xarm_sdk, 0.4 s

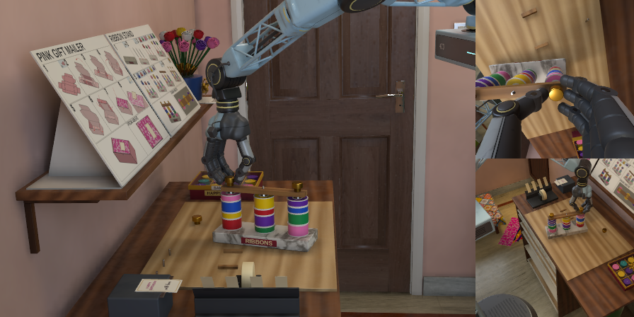R 760 -15 192, 0 0 -100, 85 -53 0, 28, tips 0 -24 176, 30 18 177, 0 27 179, -30 18 177. Camera 799 1703 680, -3 -97 -25, -100 5 -4
arm.set_servo_cartesian([759.7, -14.9, 192.0, 179.8, -0.1, 58.0])
arm.set_gripper_position(154)
arm.move_thumb(0.0, -23.6, 175.8)
arm.move_index(30.3, 18.0, 176.6)
arm.move_middle(0.0, 27.2, 178.8)
arm.move_ring(-30.3, 18.0, 176.6)

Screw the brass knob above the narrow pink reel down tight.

arm.set_servo_cartesian([759.4, -16.6, 191.8, 179.9, 0.0, 90.4])
arm.set_gripper_position(248)
arm.move_thumb(0.0, -34.4, 175.9)
arm.move_index(30.3, 30.5, 177.6)
arm.move_middle(0.0, 35.2, 177.8)
arm.move_ring(-30.3, 30.6, 177.7)
